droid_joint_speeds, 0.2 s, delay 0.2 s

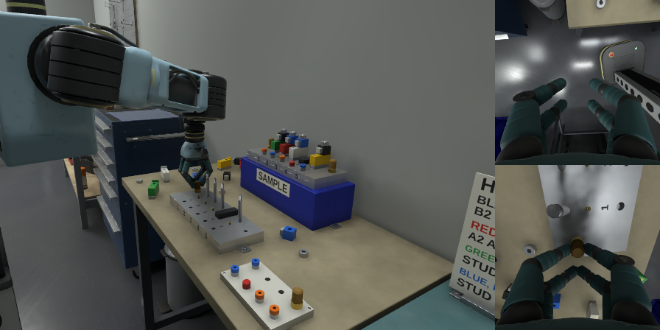R joints 77 -12 -100 53 -95 76 80, 468 109 909, 0 0 -100, -97 23 0, 13, tips 18 -15 130, 19 15 131, -19 6 128, -19 -6 128. L joints 98 124 -99 135 -95 91 -94, 246 450 1030, 0 0 -100, -25 -97 0, 32, tips 19 24 131, 19 -24 131, -19 -24 131, -19 24 131. Torso joints 780. Base. Camera -93 -752 1288, 64 71 -30, 74 -67 2

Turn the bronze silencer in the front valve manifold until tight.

[0.14, 0.09, 0.07, 0.20, 0.05, 0.11, 0.05, 0.80, 0.000, 0.000, 0.000, 0.000, 0.005, 0.000, 0.000, 0.015, 0.003, 0.000, -0.015, 0.003, 0.00, 0.00, 0.00, 0.00, 0.00, 0.00, 0.00, 0.71, 0.000, 0.000, 0.000, 0.000, 0.000, 0.000, 0.000, 0.000, 0.000, 0.000, 0.000, 0.000, 0.000, 0.000, 0.000, 0.00]
